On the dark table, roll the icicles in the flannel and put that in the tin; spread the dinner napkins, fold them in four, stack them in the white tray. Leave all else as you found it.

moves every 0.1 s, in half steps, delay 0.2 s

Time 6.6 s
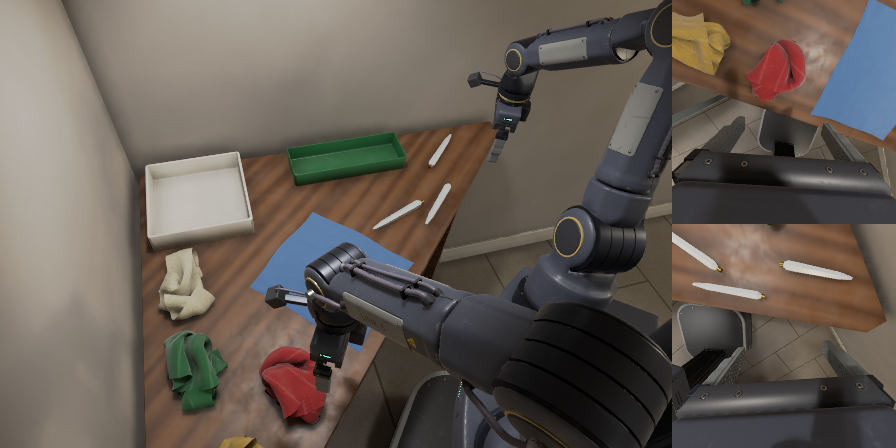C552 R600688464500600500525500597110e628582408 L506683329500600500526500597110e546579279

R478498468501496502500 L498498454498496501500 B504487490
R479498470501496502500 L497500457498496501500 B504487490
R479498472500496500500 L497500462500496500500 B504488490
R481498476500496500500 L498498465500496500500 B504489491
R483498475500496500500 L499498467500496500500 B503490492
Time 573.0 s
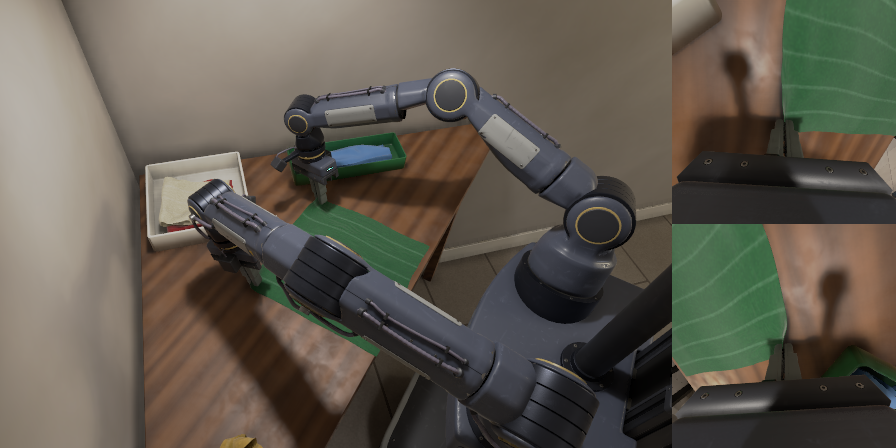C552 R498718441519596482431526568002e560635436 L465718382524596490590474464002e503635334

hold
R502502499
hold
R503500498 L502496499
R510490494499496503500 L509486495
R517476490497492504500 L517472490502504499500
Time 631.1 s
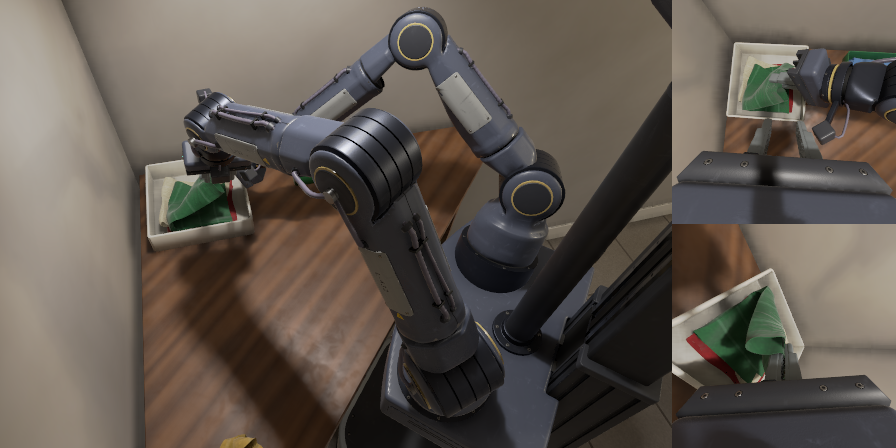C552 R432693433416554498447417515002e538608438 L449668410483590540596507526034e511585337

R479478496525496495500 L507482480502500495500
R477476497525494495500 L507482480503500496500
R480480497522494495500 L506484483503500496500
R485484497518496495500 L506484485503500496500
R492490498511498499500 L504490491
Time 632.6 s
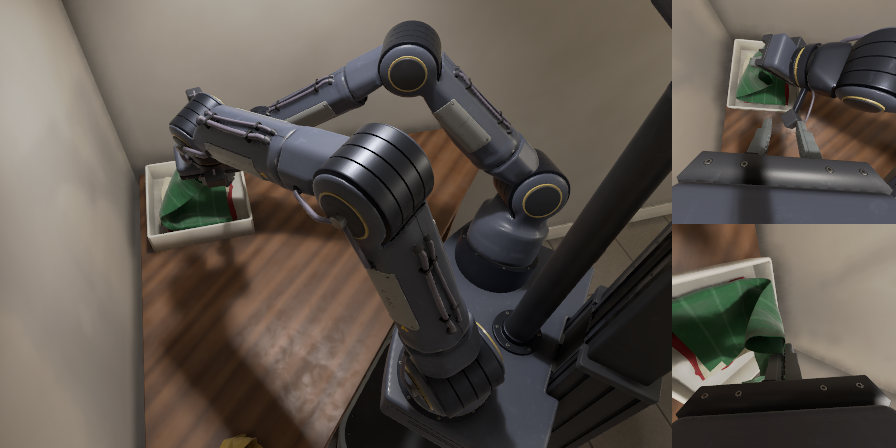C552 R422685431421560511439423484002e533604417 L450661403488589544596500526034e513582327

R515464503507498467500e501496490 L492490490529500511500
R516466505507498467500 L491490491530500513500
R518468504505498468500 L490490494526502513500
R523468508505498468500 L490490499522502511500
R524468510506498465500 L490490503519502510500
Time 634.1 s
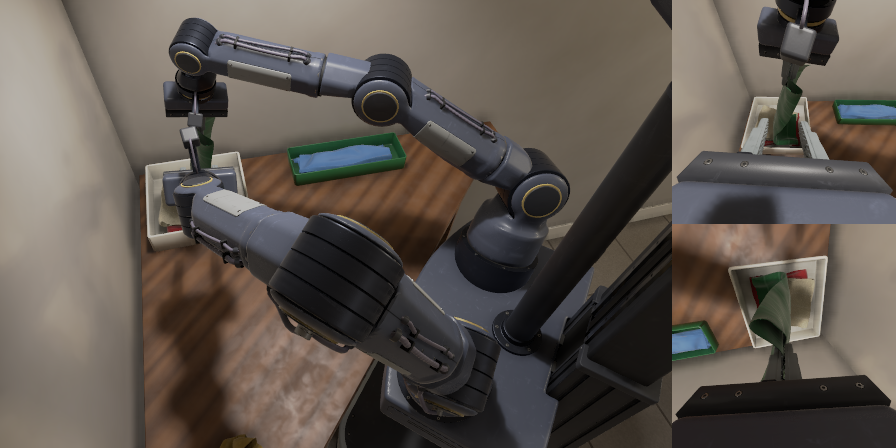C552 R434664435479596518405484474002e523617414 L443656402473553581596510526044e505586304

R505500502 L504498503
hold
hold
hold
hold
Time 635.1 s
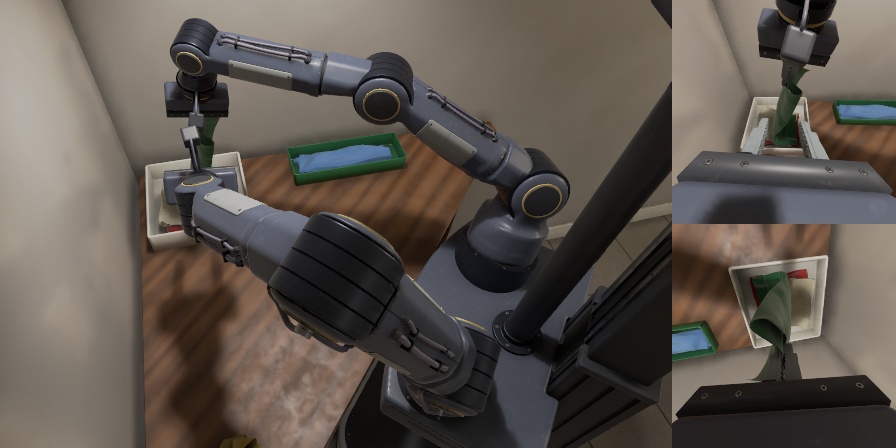C552 R434665436479596518405484474002e524617414 L443656402473553581596510526044e505586304

hold
hold
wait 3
L503500514503500501500
L506502527507500501500
L507502533509500500500
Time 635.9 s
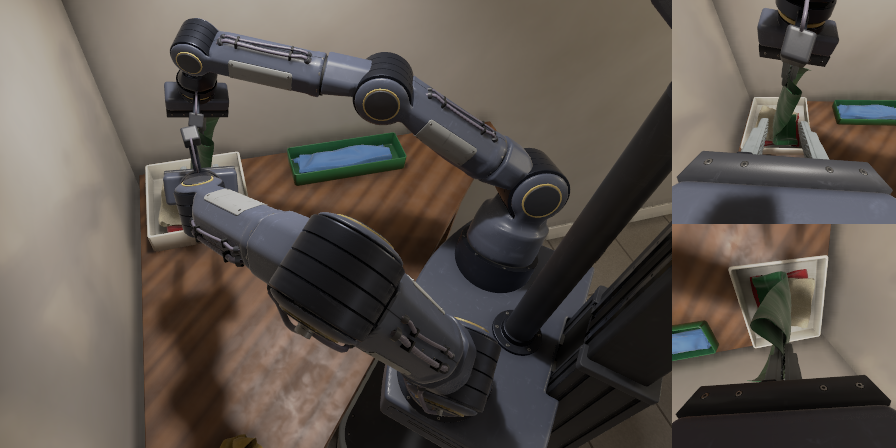C552 R434665436479596518405484474002e524617414 L443656403473552581596510526044e504586304

L508500535511500499500
L507502537512500500500e467524502
L504504537510500501500e463528504
L501506531e467524507
L500506525e476518511
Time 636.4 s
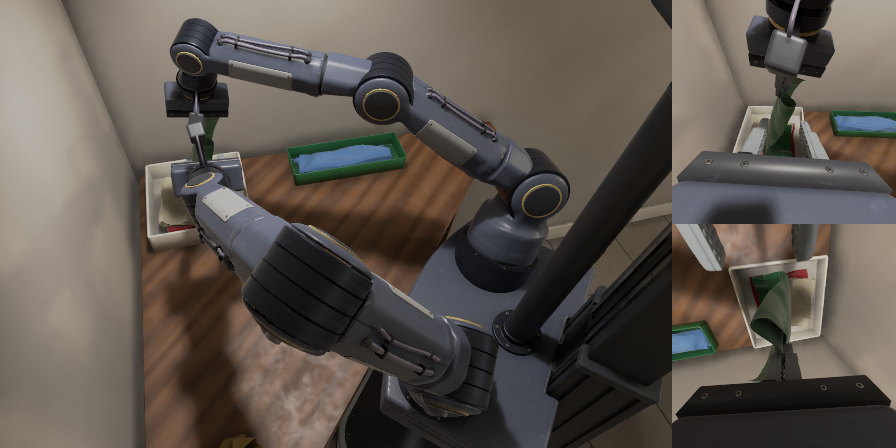C552 R434665436479596518405484474002e524617414 L444657411473546585596508526044e497591304

L499508523
L497510523
L496508521
L497508523
L497510523
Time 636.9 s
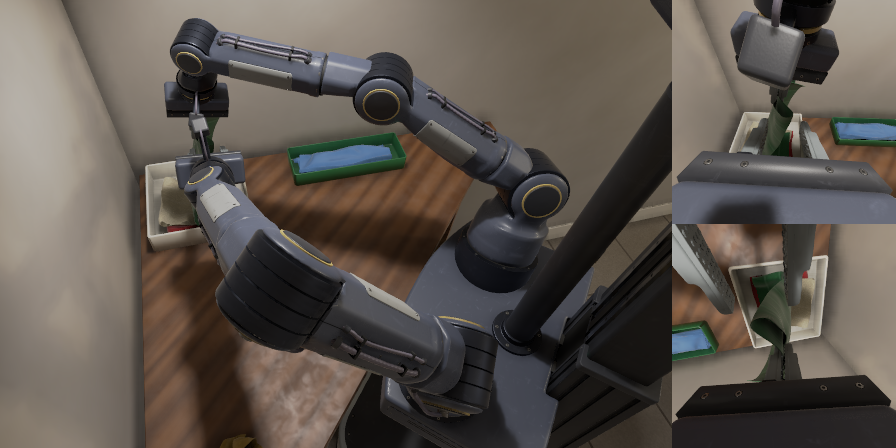C552 R434665436479596518405484474002e524617414 L443660419473544586596507526044e490596308

L496512521
L496508521
L499506519
L501504511
hold
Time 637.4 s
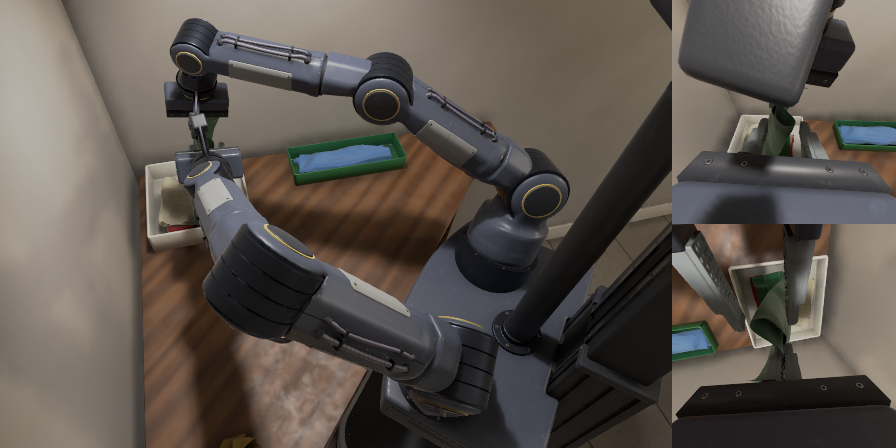C552 R434665436479596518405484474002e524617414 L441662425473544586596507526044e486600312

L502498499
hold
L503498501500500500496
hold
hold
L502498499500500500496
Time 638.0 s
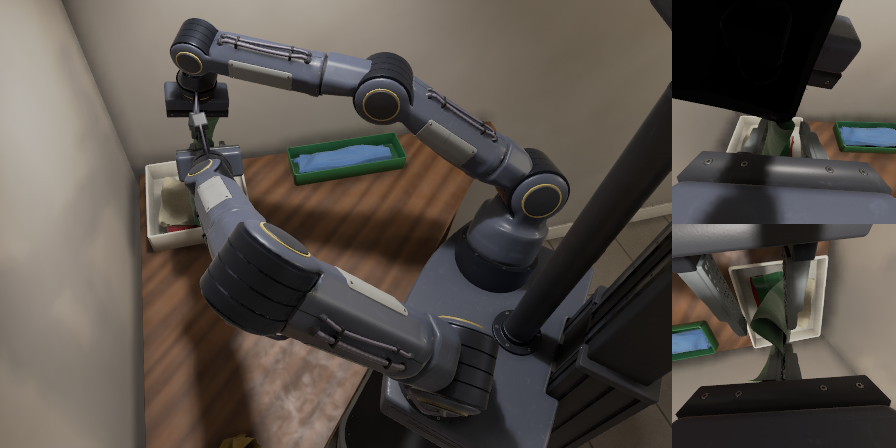C552 R434665436479596518405484474002e524617414 L441663426473544586596507526044e486600312

hold
L503500501500500500496
hold
L502498499500500500496
L503498498
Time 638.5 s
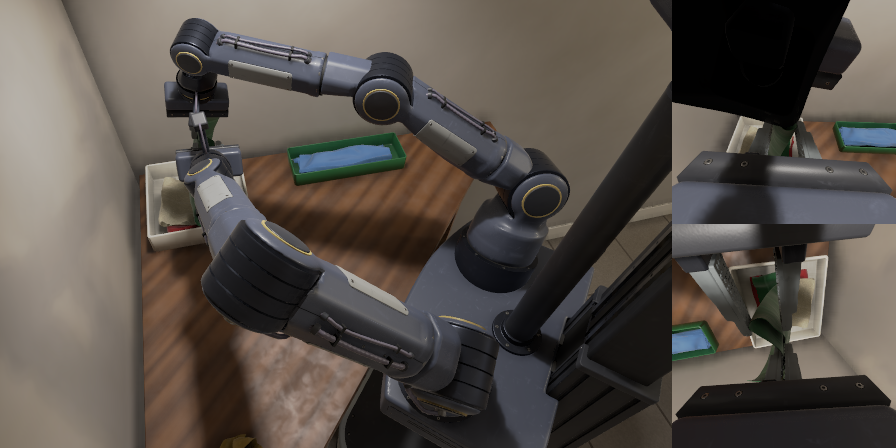C552 R434665436479596518405484474002e524617414 L441663426473544586596507526032e486600313

L504498500500500500496
hold
L503498501500500500496
hold
L503500501501500502496
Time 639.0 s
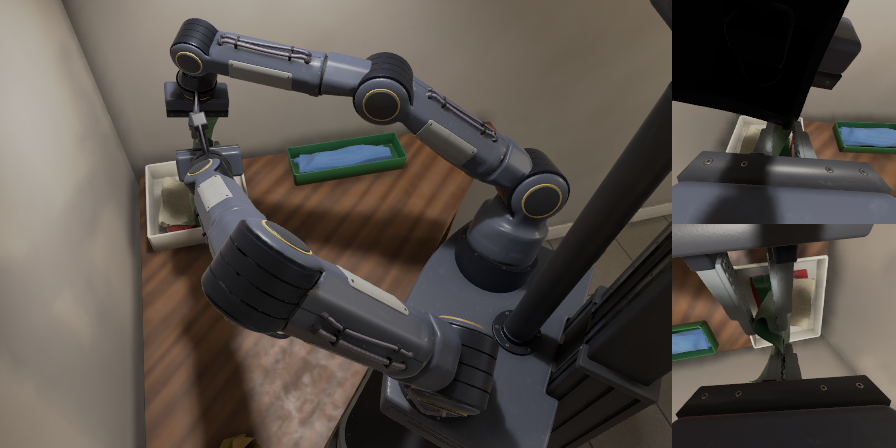C552 R434665436479596518405484474002e524617414 L441663426473544586596507526024e486600313

hold
L502500499500500500496
hold
L503498501500500500497
hold
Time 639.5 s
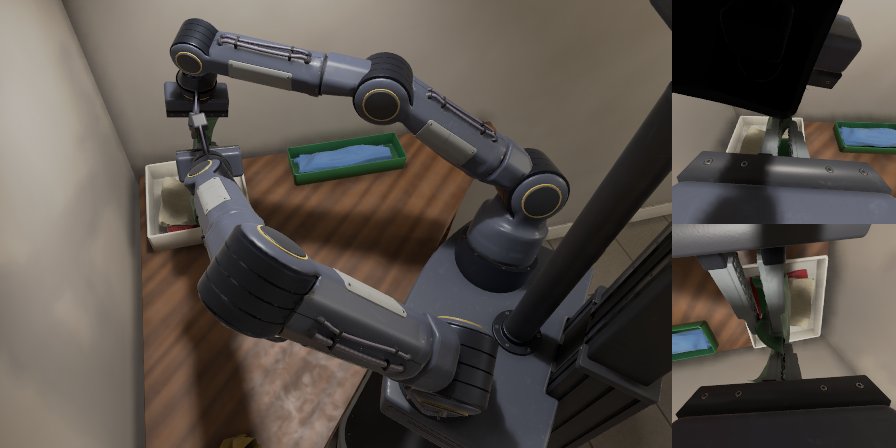C552 R434665436479596518405484474002e524617414 L441663426473544586596507526013e486601312

L503498501500500500497
hold
L504498500500500500497
hold
hold
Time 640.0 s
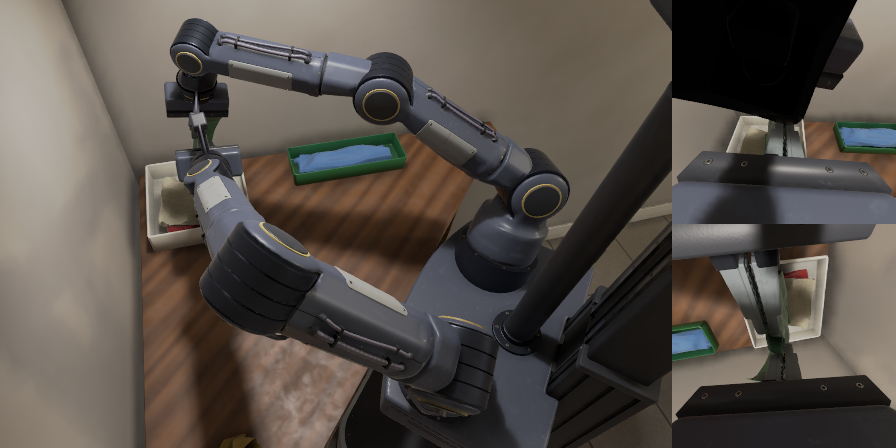C552 R434665436480596518405484474002e524617414 L441663426473544586596507527002e486600312

L504498500500502500505
hold
L504500500500500500500
hold
hold
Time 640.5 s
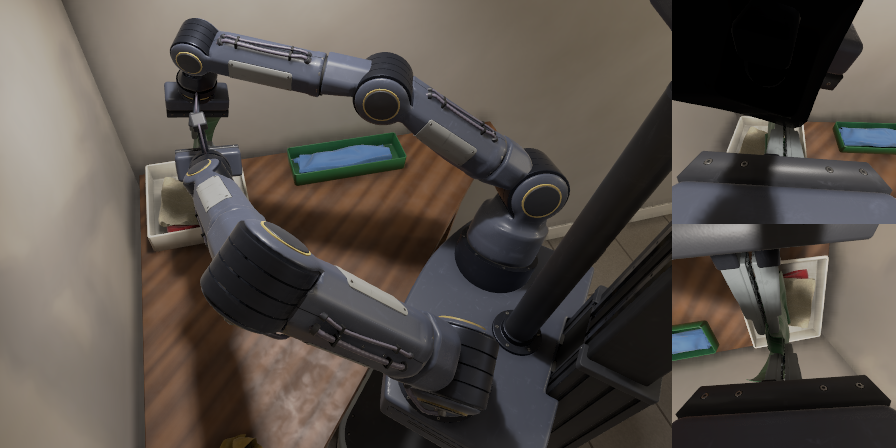C552 R434665436480596518405485474002e524617414 L441663426474544586596507526003e486600313

L504498500
hold
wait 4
L499498494497500502500
L494498490494500506500
L493498488494500506500
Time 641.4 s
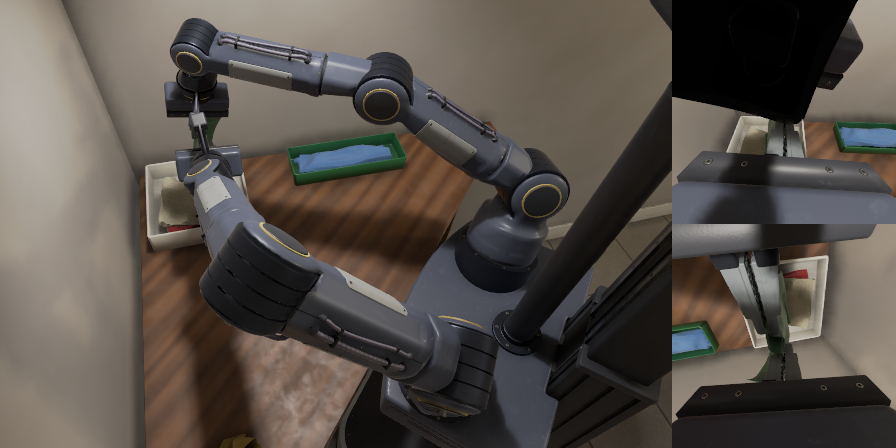C552 R434665436480596518405484474002e524617414 L441663426473544586596507527003e487599313

L493498488494500506500
L495498491
hold
hold
hold
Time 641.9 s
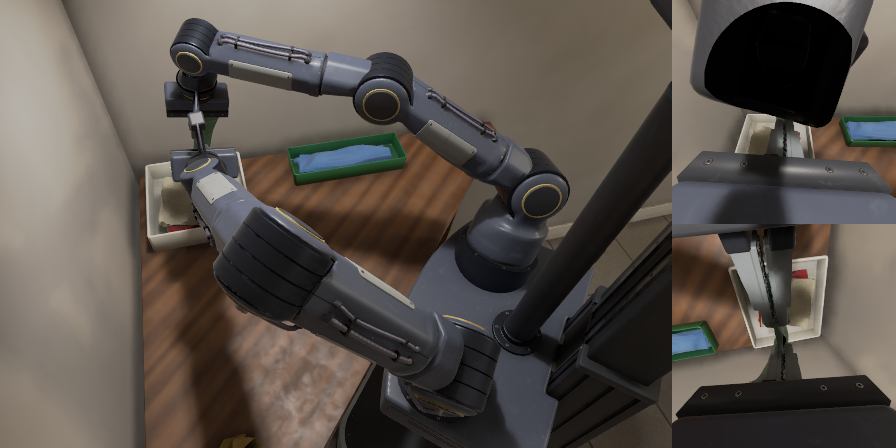C552 R434665435479596518405484474002e524617414 L439663423471546584596512526003e489597314

hold
hold
R503498501500500500510
R503498501500500500506
hold
hold
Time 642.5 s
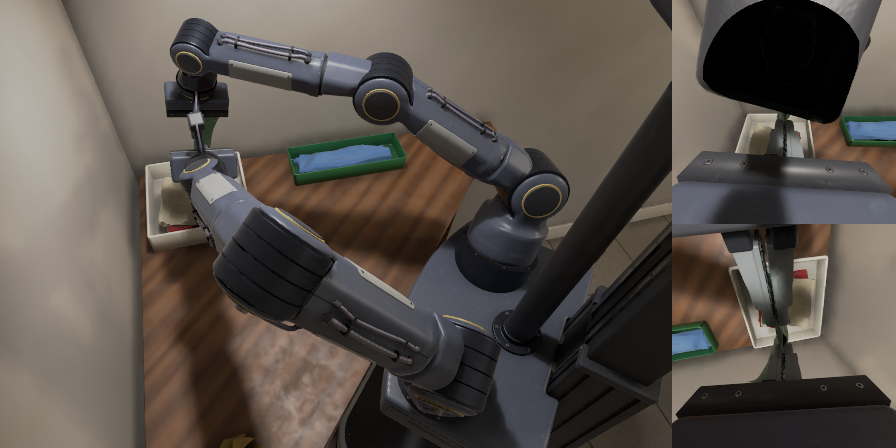C552 R434664435479596518405484474003e523617414 L439663423471546584596512526003e489597314

hold
hold
R504500503
R501500511499500503500
R500500516498500505500
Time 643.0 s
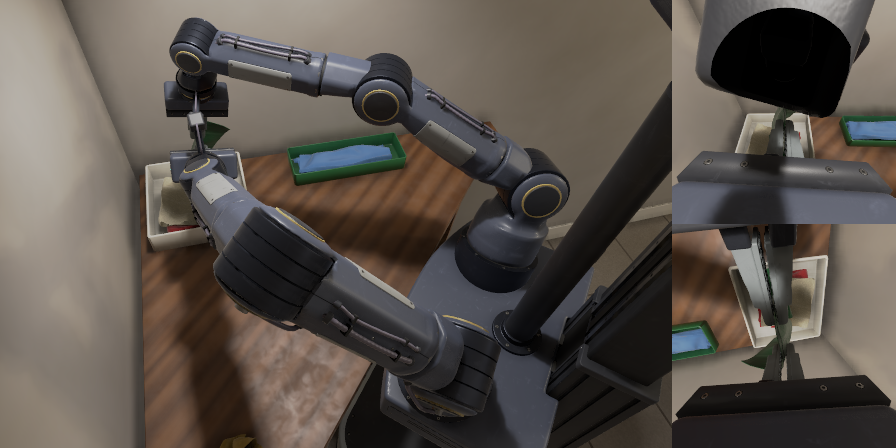C552 R434665436479596518405484474006e523617414 L439663423471546584596512526003e489597314

R500500516498500505500
R500500516497500504500
R498500517497500504500
R498500517498500505500
R500500516498500505500
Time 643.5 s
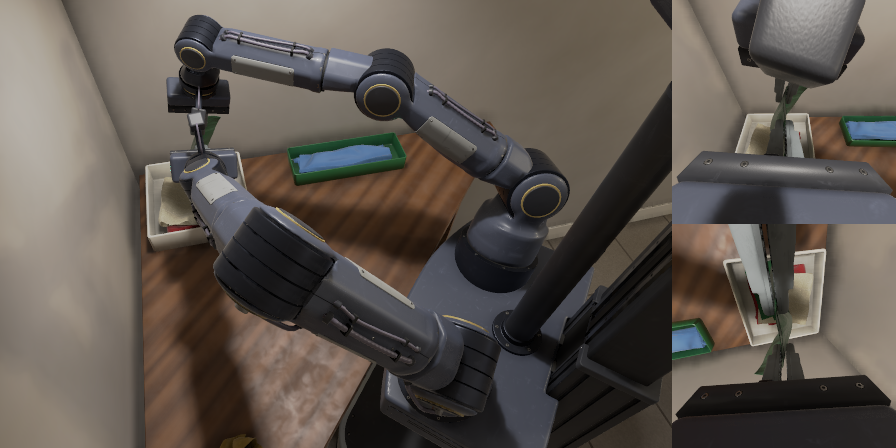C552 R433665439476596516405481475006e524616417 L439663423471546584596512526003e489597314

R501500518497500504500
R499500519497500504500
R497500515498500505500
R499500514498498505500
R501500511
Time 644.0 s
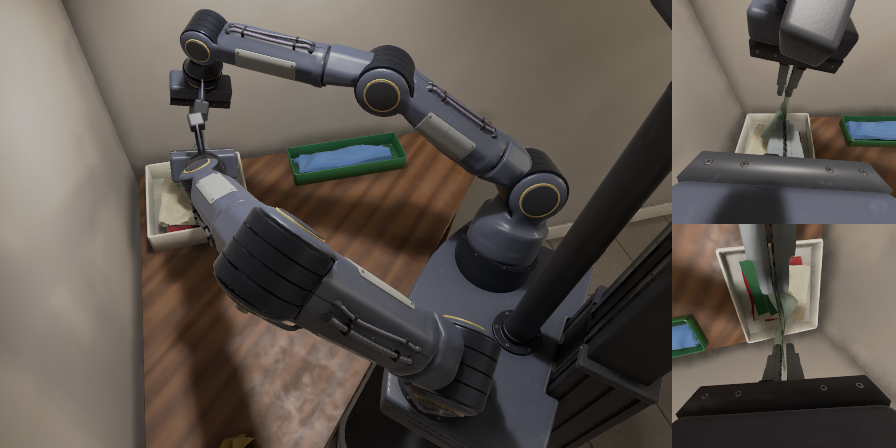C552 R432666445472595514406476475006e525617420 L439663423471546584596512526003e489597314

hold
hold
hold
hold
hold
